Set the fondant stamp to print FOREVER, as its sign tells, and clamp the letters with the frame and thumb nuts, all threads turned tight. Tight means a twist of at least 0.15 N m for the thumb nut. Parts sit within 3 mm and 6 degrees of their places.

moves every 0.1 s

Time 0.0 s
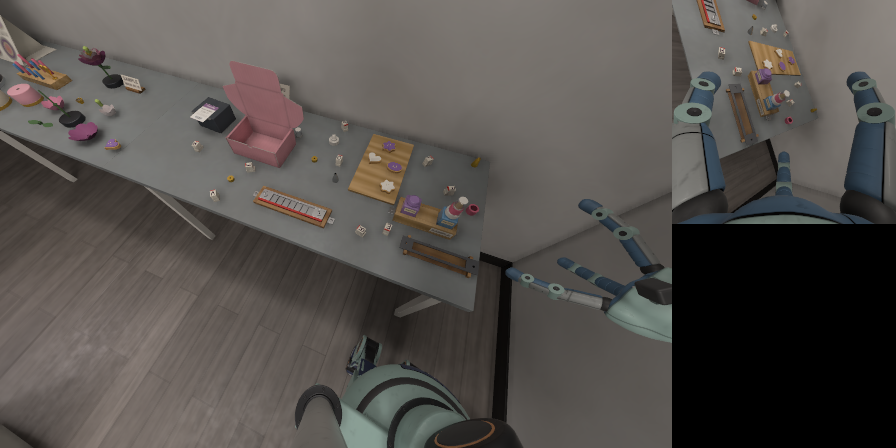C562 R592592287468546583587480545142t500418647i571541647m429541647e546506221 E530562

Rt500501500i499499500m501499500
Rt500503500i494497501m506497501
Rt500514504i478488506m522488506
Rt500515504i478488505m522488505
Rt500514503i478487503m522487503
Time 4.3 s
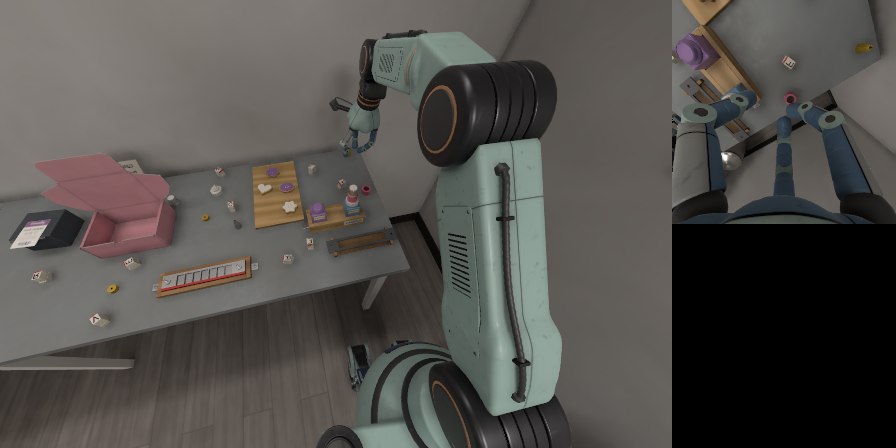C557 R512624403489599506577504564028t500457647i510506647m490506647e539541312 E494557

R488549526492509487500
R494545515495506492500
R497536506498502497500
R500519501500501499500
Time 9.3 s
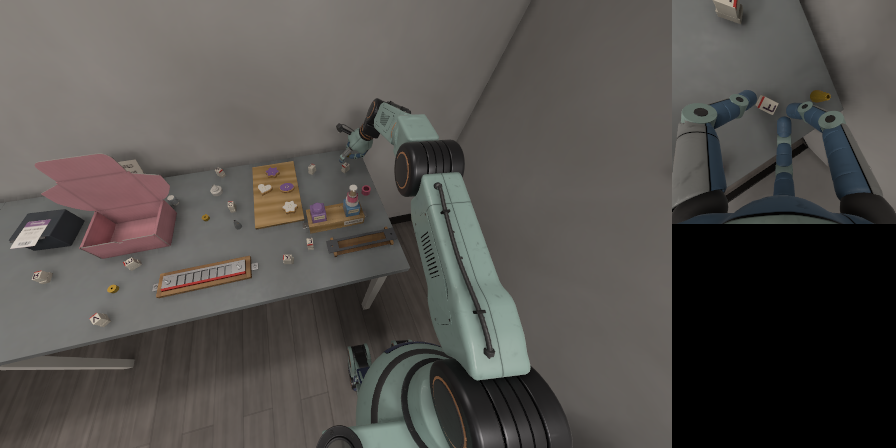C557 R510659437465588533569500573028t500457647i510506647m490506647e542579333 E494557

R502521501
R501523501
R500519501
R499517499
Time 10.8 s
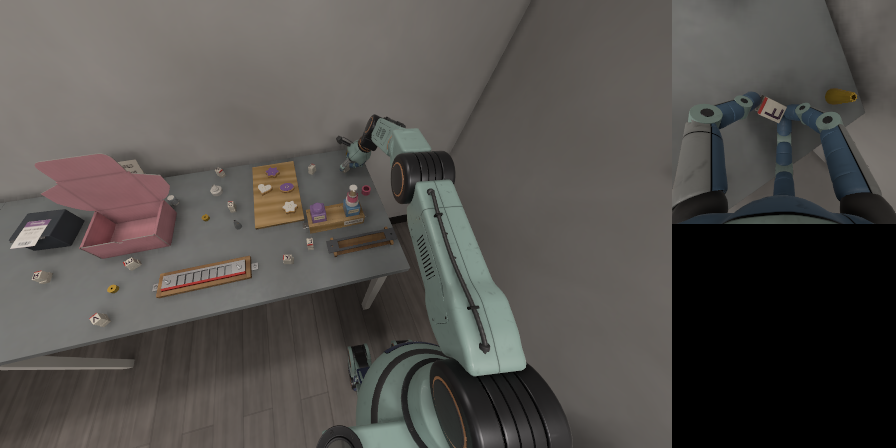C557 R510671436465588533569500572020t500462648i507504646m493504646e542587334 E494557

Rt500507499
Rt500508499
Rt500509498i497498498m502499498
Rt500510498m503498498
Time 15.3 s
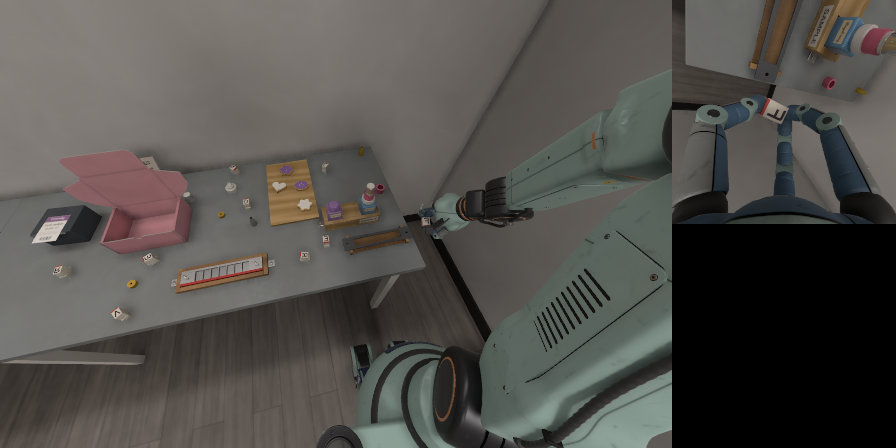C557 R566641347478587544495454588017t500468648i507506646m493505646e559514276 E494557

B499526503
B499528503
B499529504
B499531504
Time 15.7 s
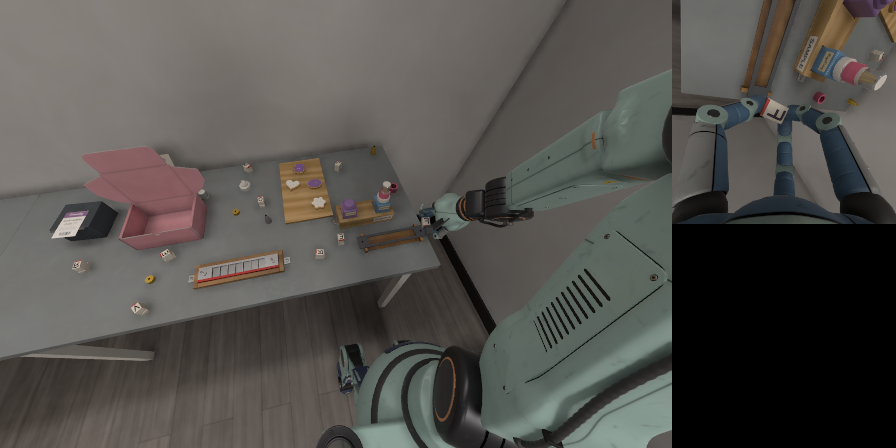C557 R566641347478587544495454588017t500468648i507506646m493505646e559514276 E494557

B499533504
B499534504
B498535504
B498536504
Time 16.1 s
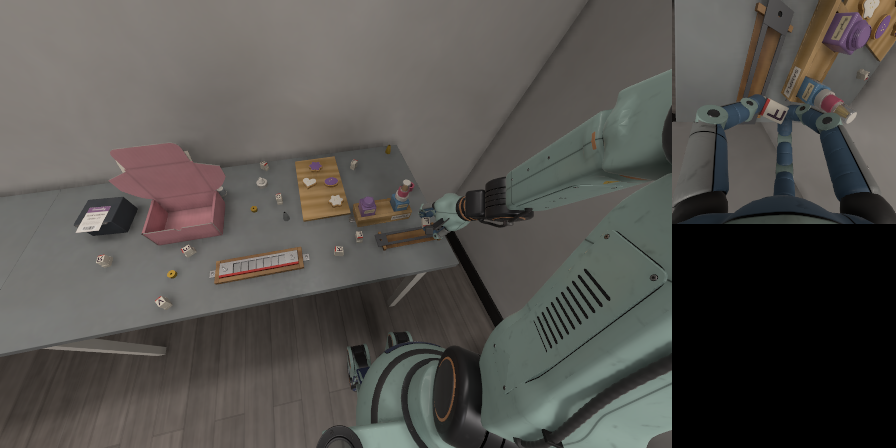C557 R566641347478587544495454588017t500468648i507506646m493505646e559514275 E494557

B499536504
B499537505
B499539505
B498539505
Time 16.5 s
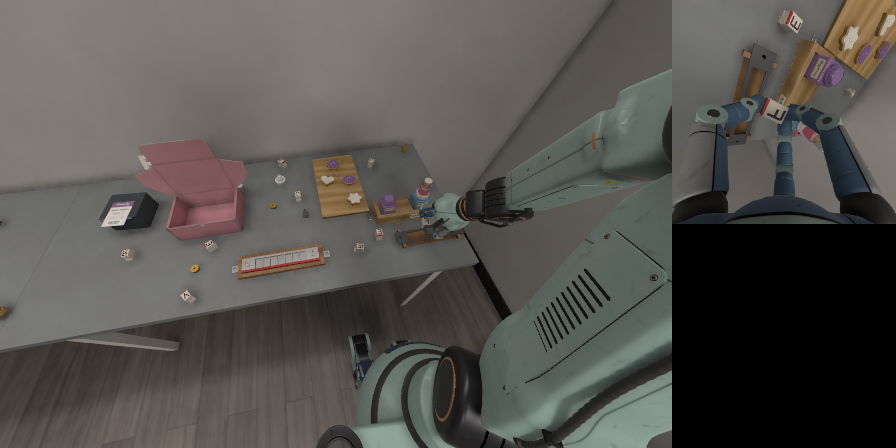C557 R566641347478587544495454588017t500468648i507506646m493505646e559514275 E494557

B498540504
B498540504
B499539505
B499540505
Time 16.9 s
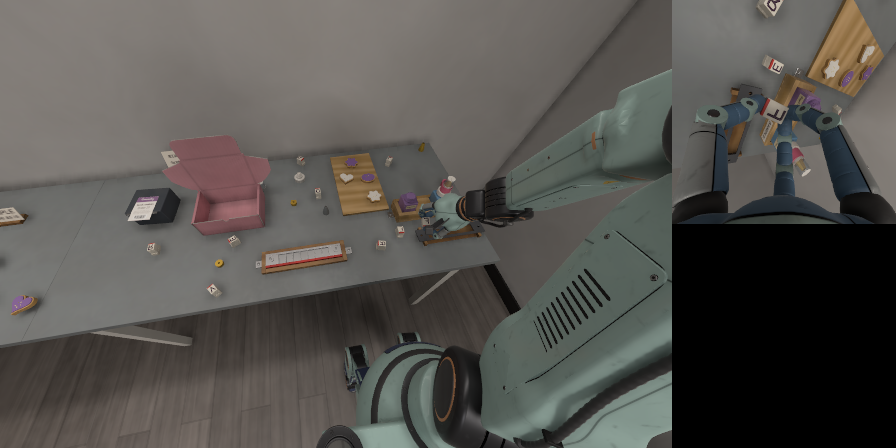C557 R566641347478587544495454588017t500468648i507506646m493505646e559514276 E494557

B499540505
B498538505
B498537504
B499537504
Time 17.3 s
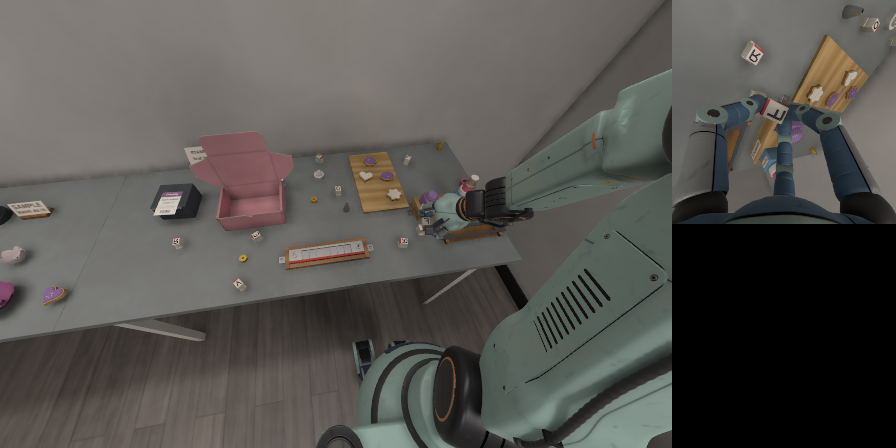C557 R566641347478587544495454588017t500468648i507506646m493505646e559514276 E494557

B499537504
B499536505
B499534504
B498532504
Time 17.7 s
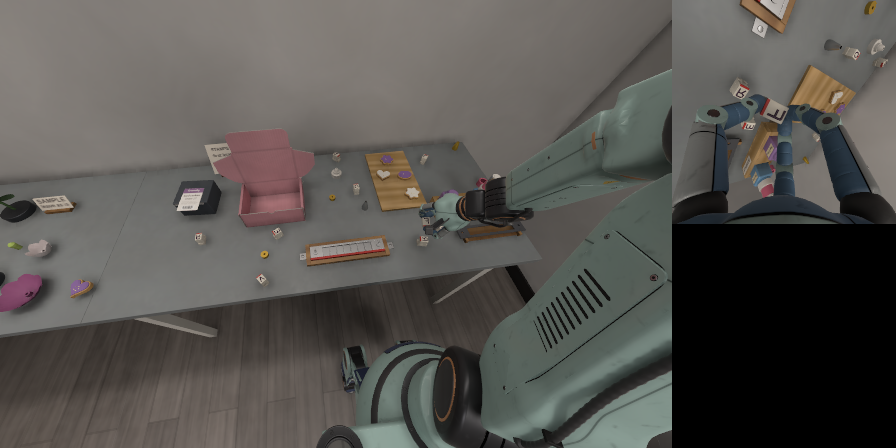C557 R566641347478587544495454588017t500468648i507506646m493505646e559514276 E494557

B498531504
B499530504
B499528503
B499526503
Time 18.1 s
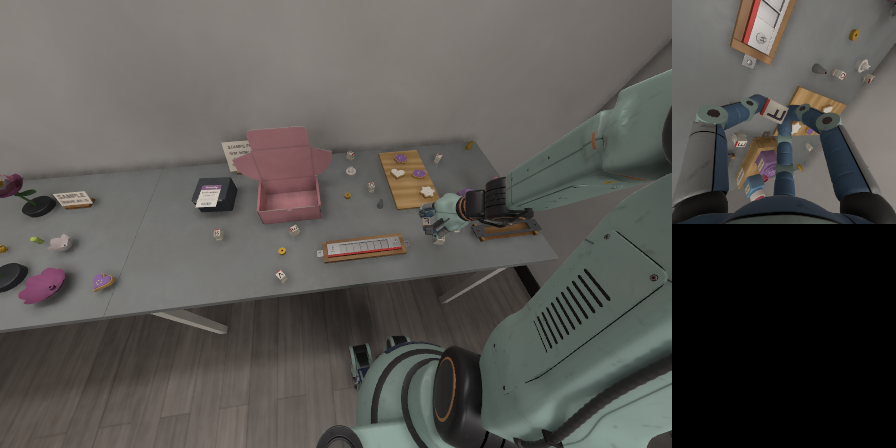C557 R566641347478587544495454588017t500468648i507506646m493505646e559514276 E494557

B499524503
B500523503
B500521502
B499518502
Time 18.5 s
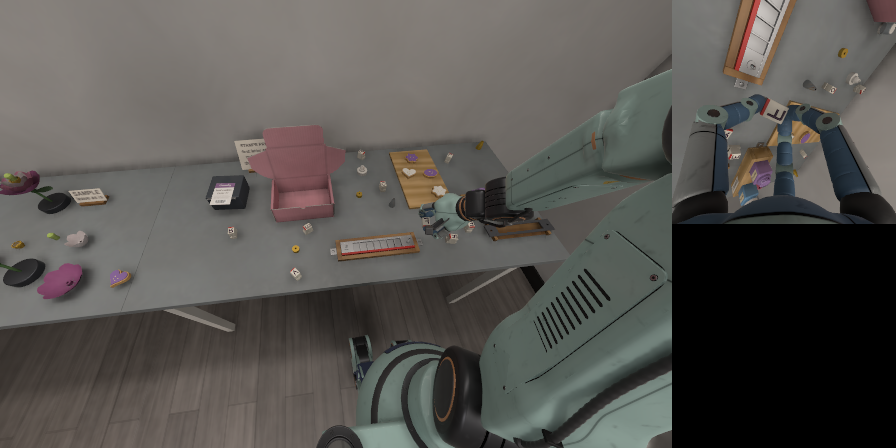C557 R566641347478587544495454588017t500468648i507506646m493505646e559514276 E494557

B499515502
B499514502
B500511501
B500509501
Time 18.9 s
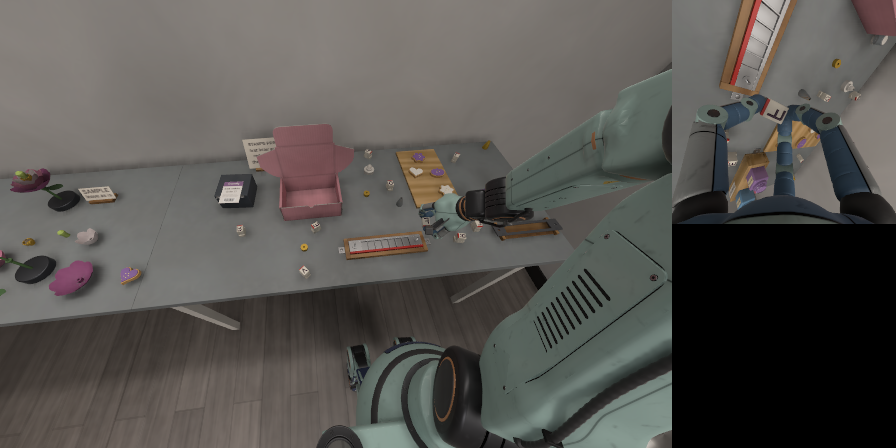C557 R566641348478587544495454588017t500468648i507506646m493505646e559514276 E494557

B500507501
B500504500
hold
hold
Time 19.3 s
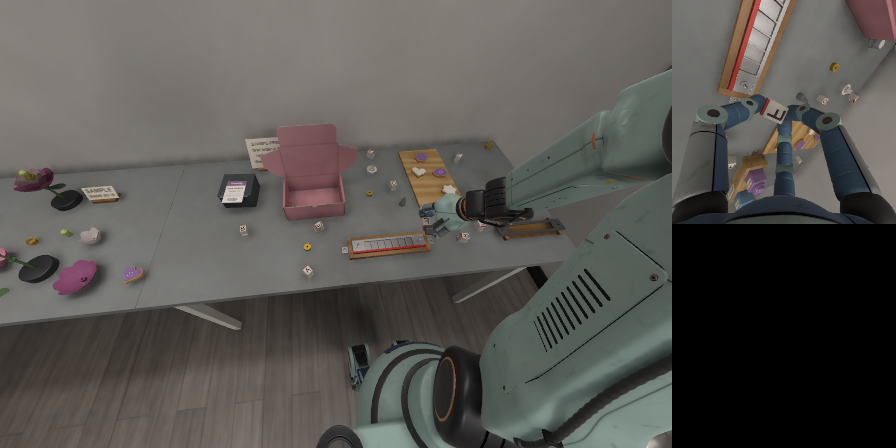C557 R566641347478587544495454588017t500468648i507506646m493505646e559514276 E494557

R496507500492498504500
R490515499482495509500
R491523501474493513500
R496527501470492515500
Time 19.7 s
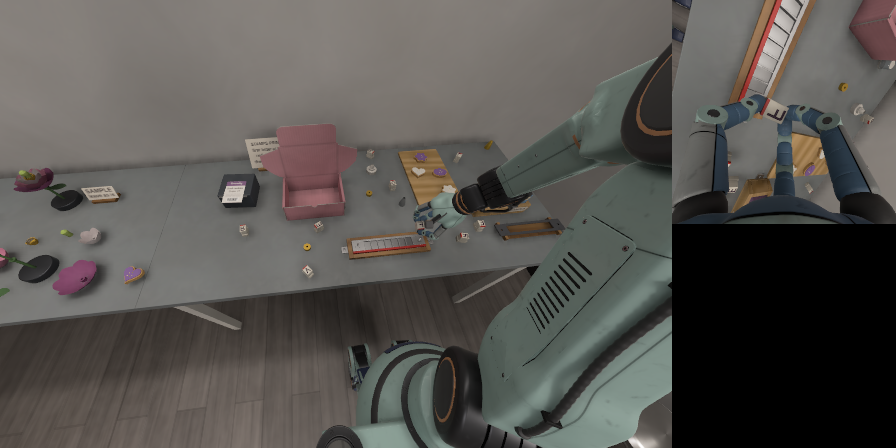C557 R562647347465591521493475597017t500468648i507505646m493505646e563519287 E494557

R500527500475493512500
R501523500484496508500
R499513499492498504500
R499504499
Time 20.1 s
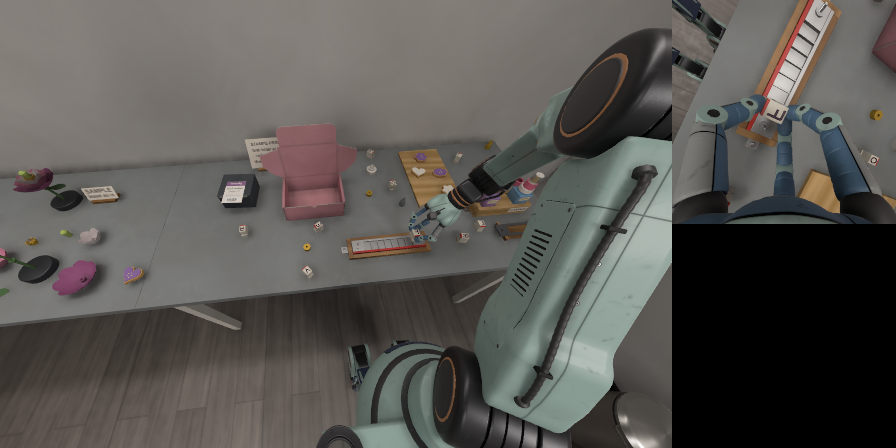C557 R561656346452588493488501599017t500468648i507506646m493505646e570532302 E494557

hold
hold
hold
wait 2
R497501501
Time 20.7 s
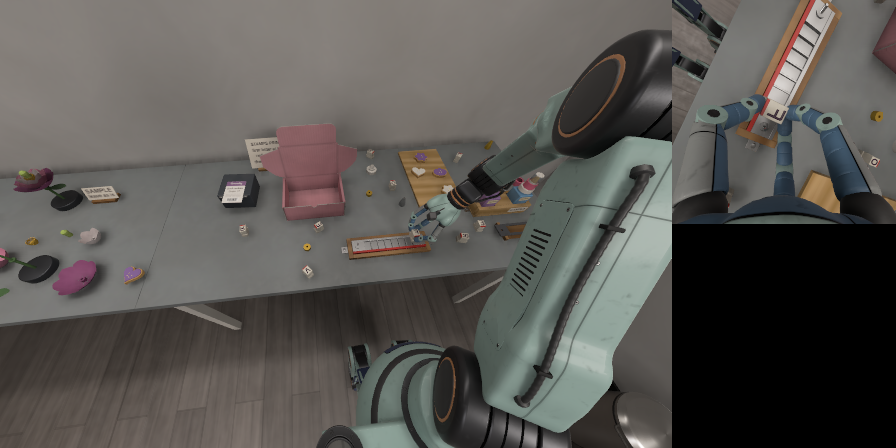C557 R561656346452588494487501599017t500468648i507506646m493505646e570532302 E494557

R494503502
R493503502
R494503502
R494503502500501500500
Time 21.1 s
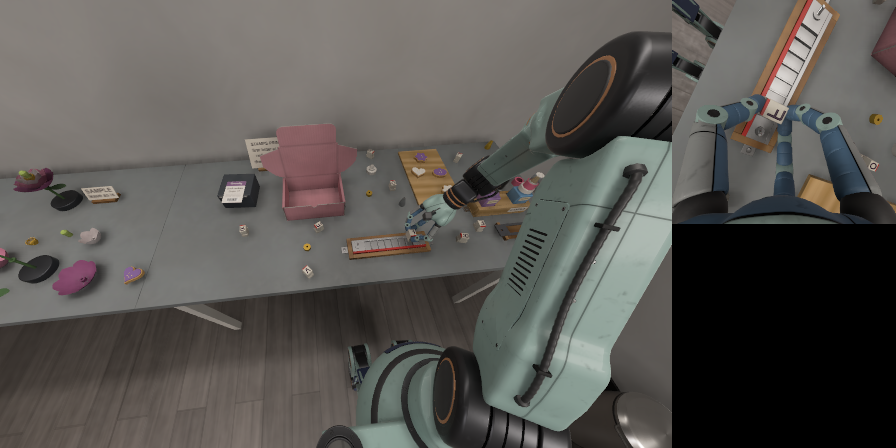C557 R558657347452588493487501599017t500468648i507506646m493505646e569532303 E494557

R493503503
R493503502
R494504502
R496508501
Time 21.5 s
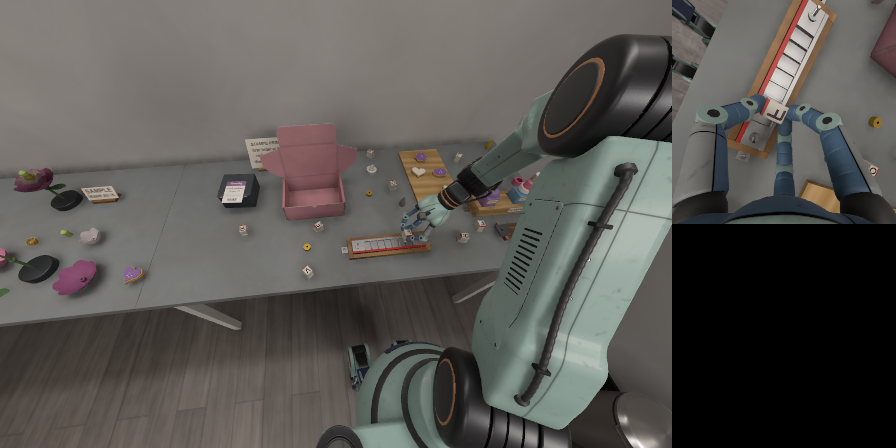C557 R555659348452588494488501599017t500468648i507506646m493505646e568533304 E494557

R499512500
R500513500
R500512500
R500507500
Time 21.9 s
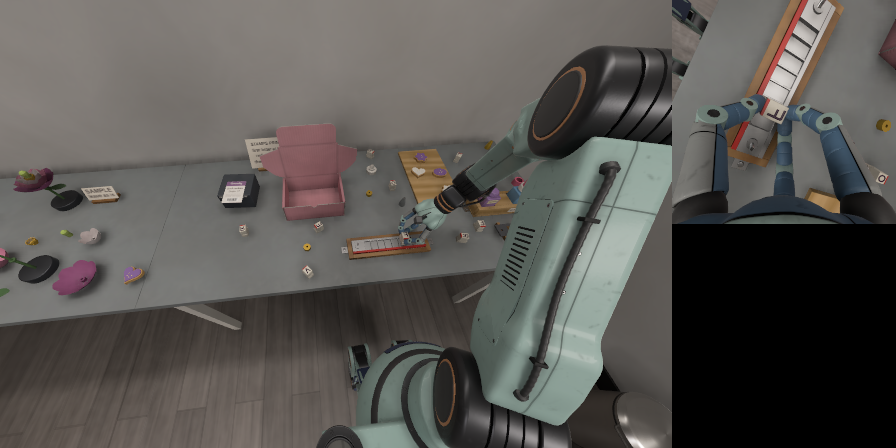C557 R555664348452588494488501599017t500468648i507506646m493505646e568536307 E494557

hold
hold
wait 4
R500501500499500500500
R500502499
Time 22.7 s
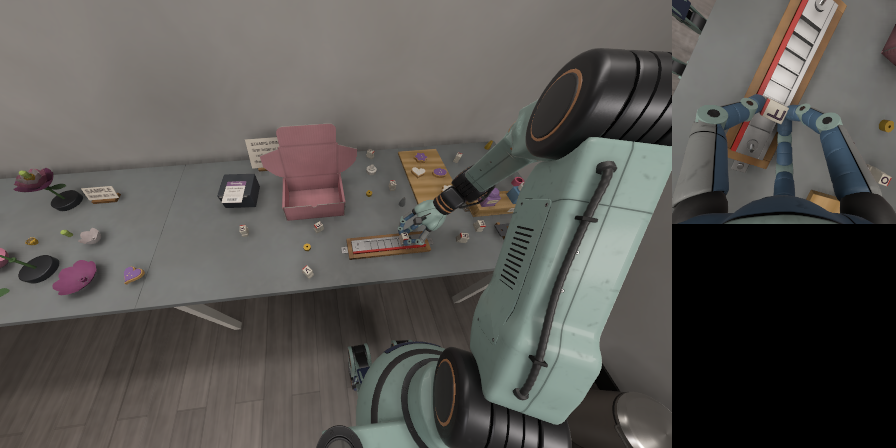C557 R555665348452588493488501599017t500468648i507506646m493505646e568537308 E494557

R500504500
R500505500
R500506500
R500506500
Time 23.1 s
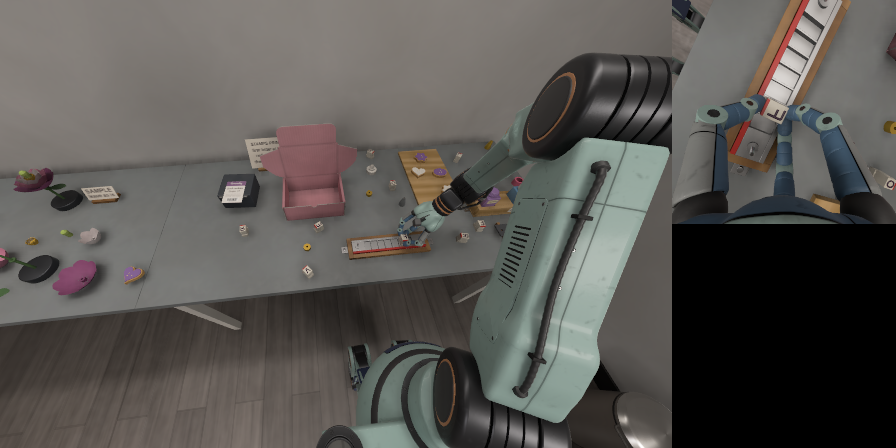C557 R555667348452588493488501599017t500468648i507506646m493505646e569538309 E494557

hold
R500501500
hold
hold
R500490500
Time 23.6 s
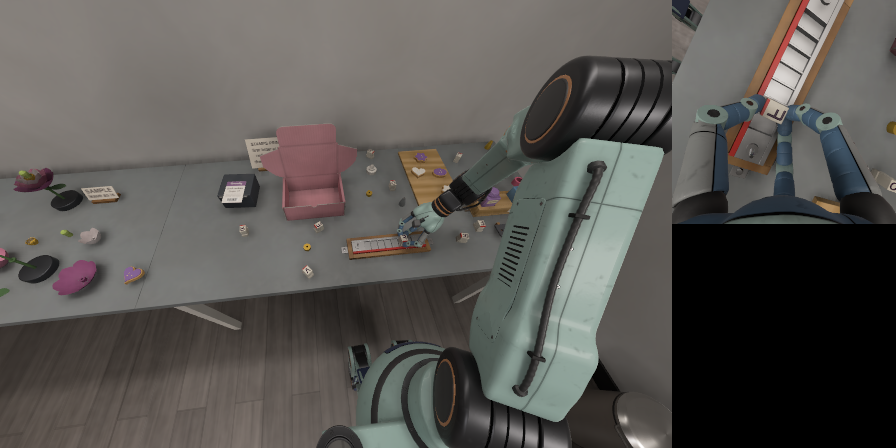C557 R555668348452588493488501599017t500468648i507506646m493505646e569539309 E494557

R500480500
R500477499
R500480499
R500488500
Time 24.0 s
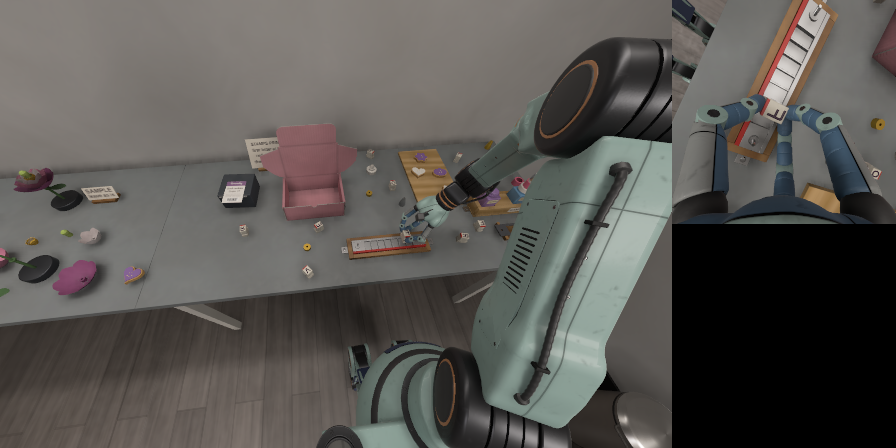C557 R555659348452588493488501599017t500468648i507506646m493505646e567533304 E494557

hold
hold
R500500500
hold
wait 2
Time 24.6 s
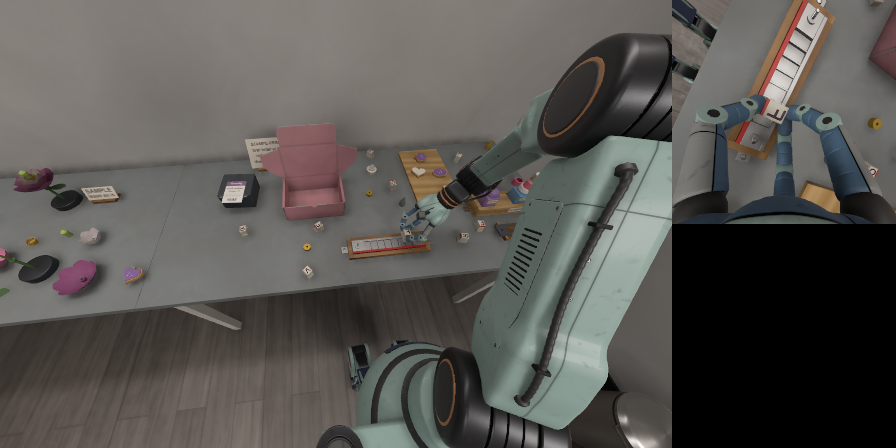C557 R555658347452588493488501599017t500468648i507506646m493505646e567533304 E494557

R500502500496499499500
R500504500492498499500
R500509501
R500513501
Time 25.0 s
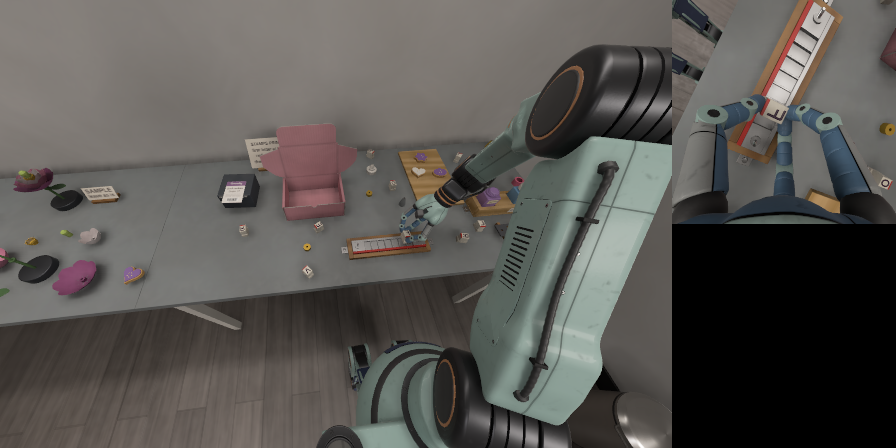C557 R555661347453587486487509599017t500468648i507506646m493505646e567536307 E494557

R500513500
R500512499
R500508499
hold
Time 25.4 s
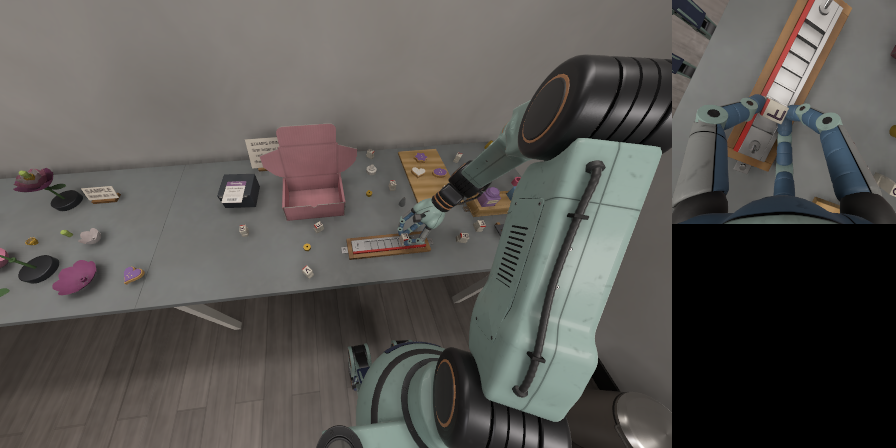C557 R555665347453587486487509599017t500468648i507506646m493505646e568538309 E494557

hold
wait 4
R500501501
hold
R500503500499501500500
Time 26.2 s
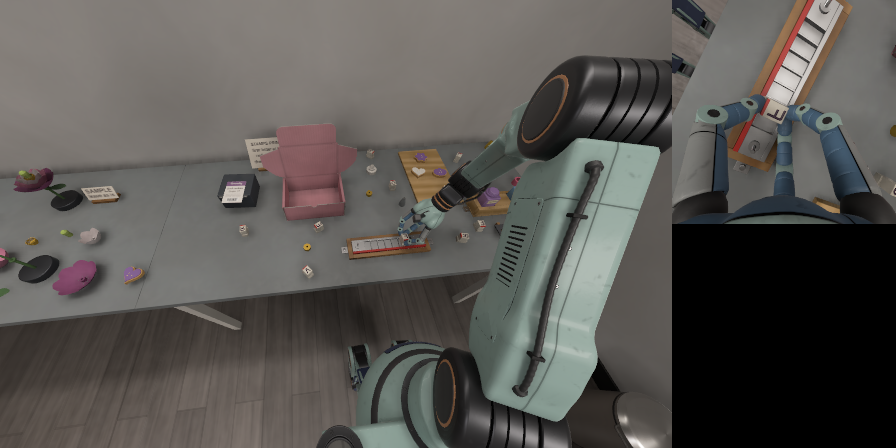C557 R555666347453587486487509599017t500468648i507506646m493505646e568539310 E494557

R500505500
R500506500500500500500
R500506500
hold
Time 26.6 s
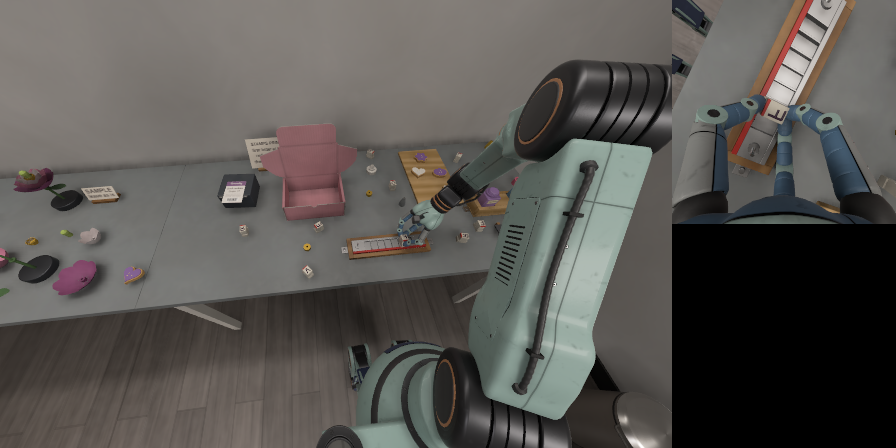C557 R555668347453587486487509599017t500468647i507506647m493505646e569540311 E494557

hold
hold
R500493499
R500483499
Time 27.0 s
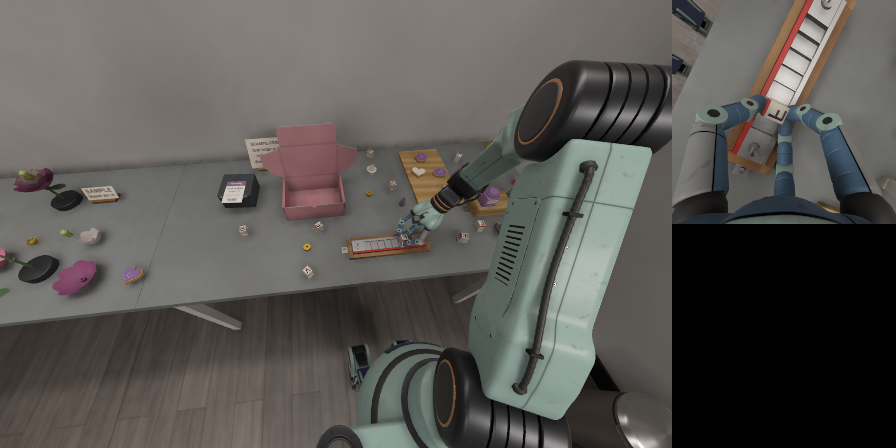C557 R555667347453587486487509599017t500468647i507506647m493506646e568539310 E494557

R500477500
R500479500
R500487500
hold
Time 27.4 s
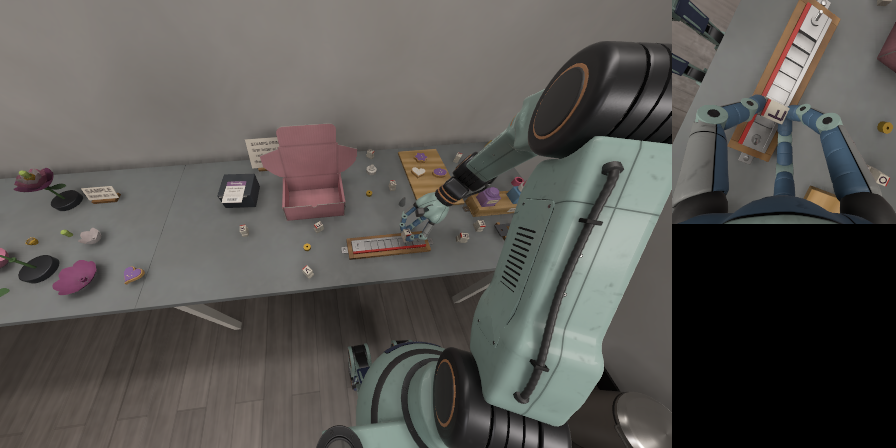C557 R555658347453587486487509599017t500468647i507506647m493506646e567534306 E494557

hold
hold
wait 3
R500501500506500500500
R499503499511500500500
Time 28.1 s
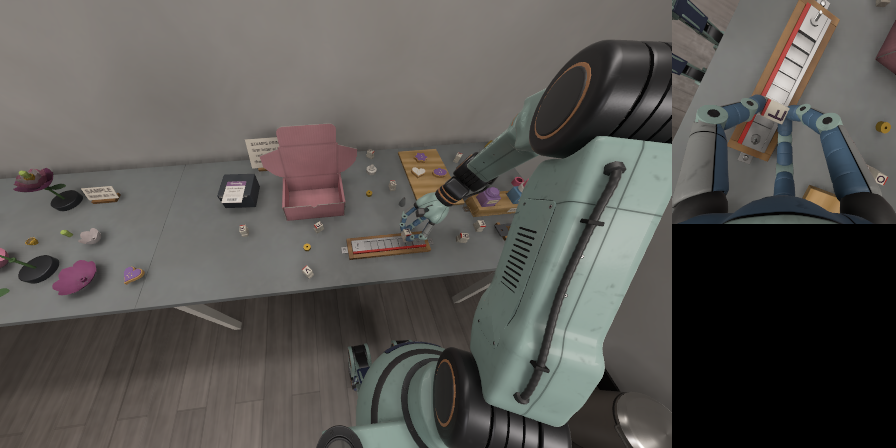C557 R555658347453588489487506599017t500468647i507506647m493506646e567534305 E494557

R500508499508500500500
R500512500
R500514501
R500513500
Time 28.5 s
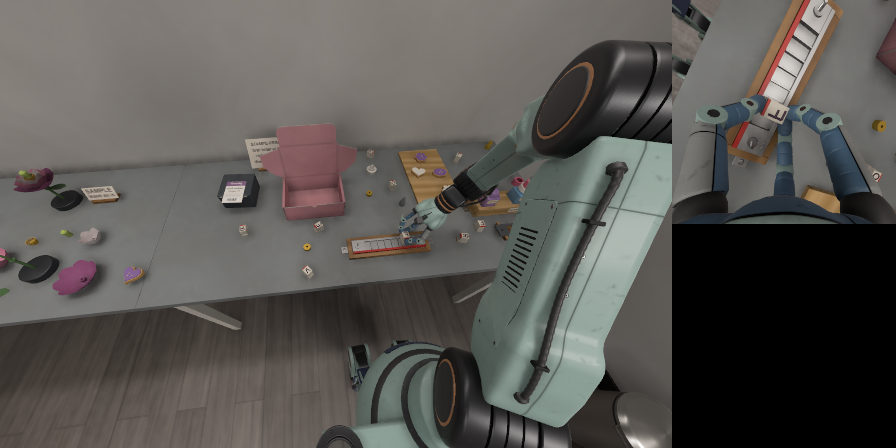C557 R555662347453588495487499599017t500468647i507506647m493506646e568535306 E494557

R500507500
R500502500
hold
hold
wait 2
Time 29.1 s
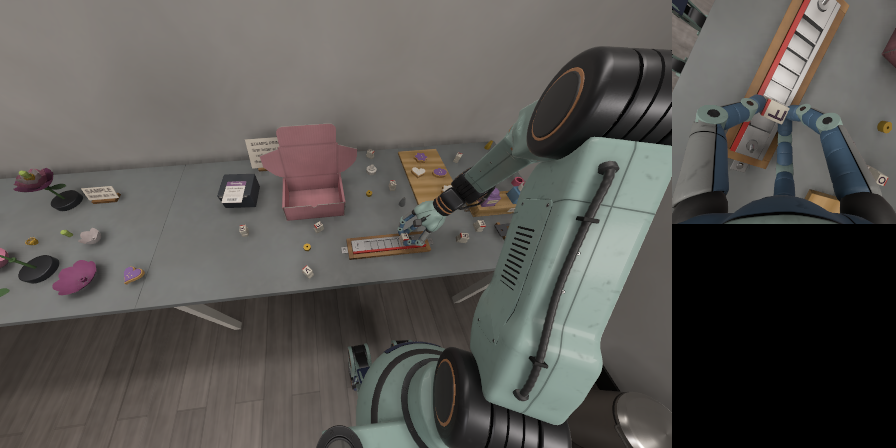C557 R555665347453588495487499599017t500468647i507506647m493506646e568536307 E494557

hold
R500500500500501499500
R501501499
R501503499501501500500
R500505500
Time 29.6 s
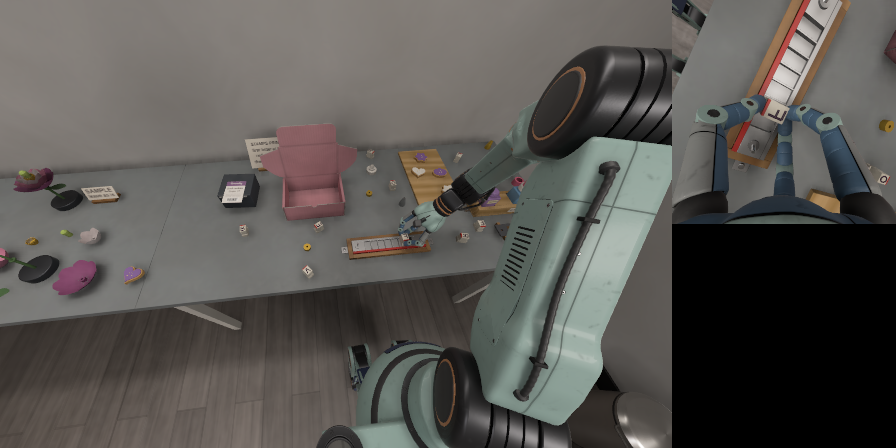C557 R555666347454589496489498599017t500468647i507506647m493506646e568536307 E494557

R500506500500500500500
R500506500
hold
hold
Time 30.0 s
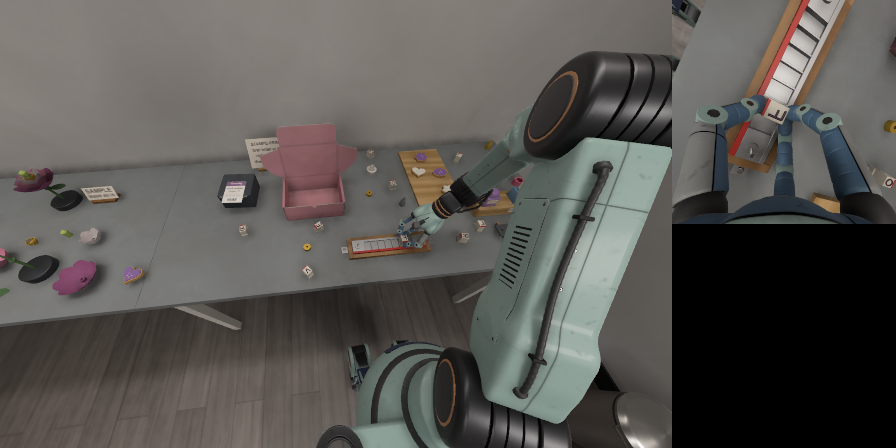C557 R555668347454588496489498599017t500468647i507506647m493506646e569537308 E494557

hold
R500500500t500494500i503501500m497501500
hold
Rt500494500
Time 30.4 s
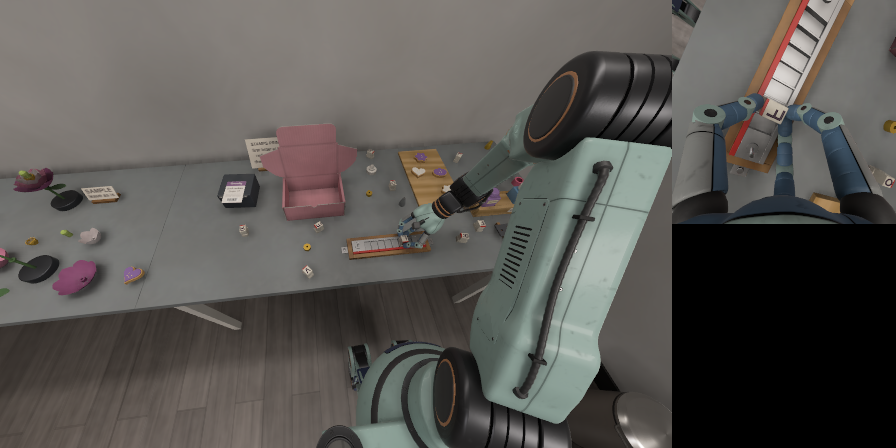C557 R555668347454589496489498599022t500464647i508507646m492506646e569537308 E494557

Rt500493500i501501500m498501500
Rt500493500m500501500
Rt500496500i499500500m501500500
hold
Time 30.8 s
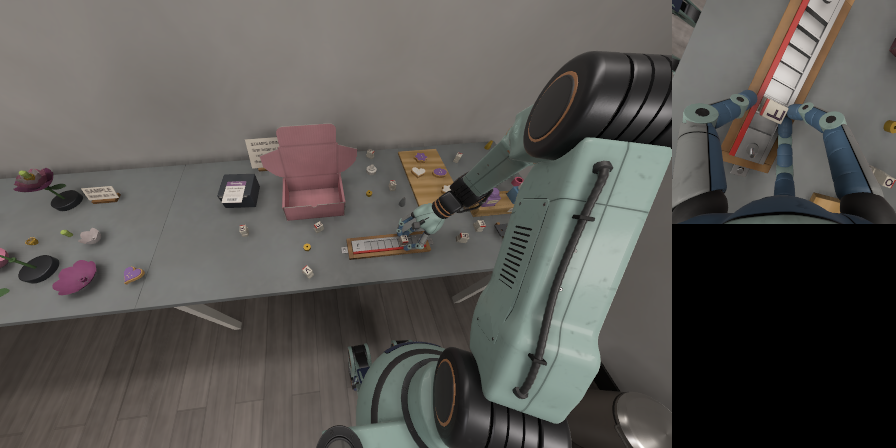C557 R555668347454589496489498599028t500457647i509507647m491507646e569537308 E494557

Ri500499500m500499500
Rt500500499i501499500
Rm499499500
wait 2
Rt500506500i497497499m502498500
